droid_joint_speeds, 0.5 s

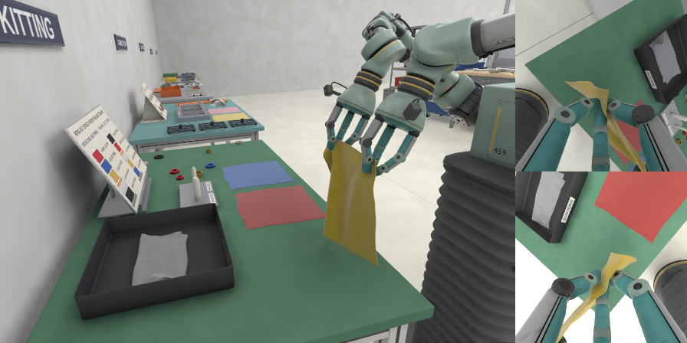R joints 134 20 -120 98 -98 76 49, 570 -87 253, 46 0 -89, -89 0 -46, 0, tips 0 -7 148, 5 6 148, -7 6 149. L joints 135 18 -122 96 -95 74 49, 572 78 253, 46 0 -89, 89 -1 46, 0, tips 0 9 147, 6 -3 147, -5 -4 147. Torso joints 315. Base. Camera 915 589 481, -20 -91 -37, -97 23 -5

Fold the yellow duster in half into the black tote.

[0.10, -0.08, 0.04, -0.37, 0.20, 0.26, -0.43, 0.86, 0.000, 0.000, 0.000, 0.000, 0.000, 0.000, 0.000, 0.000, 0.000, 0.09, -0.08, 0.05, -0.39, 0.20, 0.29, -0.47, 0.89, 0.000, 0.000, 0.000, 0.000, 0.000, 0.000, 0.000, 0.000, 0.000, 0.000, 0.000, 0.000, 0.000]
